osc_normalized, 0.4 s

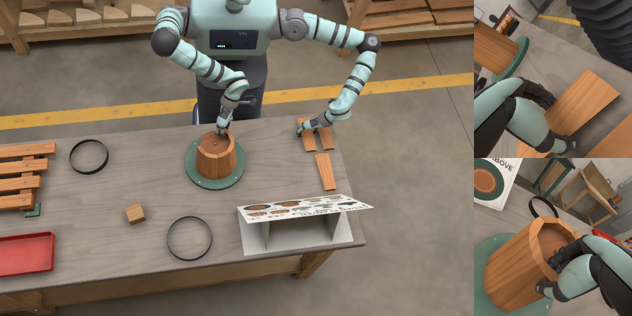R 458 -40 991, 0 1 -100, 83 -55 0, 15, tips 14 24 105, 18 52 106, 4 52 106. L 379 316 834, 0 2 -100, -11 99 2, 50, tips 13 -7 104, 18 -70 105, 3 -70 106. Base. Camera 1271 -78 2381, -45 5 -89, 3 100 4

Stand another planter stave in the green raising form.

[-0.004, -0.001, 0.108, 0.000, 0.000, 0.000, 0.28, -0.001, -0.039, 0.000, 0.000, 0.053, 0.001, 0.000, 0.045, 0.000, 0.003, 0.001, 0.009, 0.000, 0.000, 0.000, 0.44, 0.005, -0.082, -0.012, 0.000, 0.053, -0.006, 0.000, 0.040, -0.009, 0.000, 0.000, 0.000]
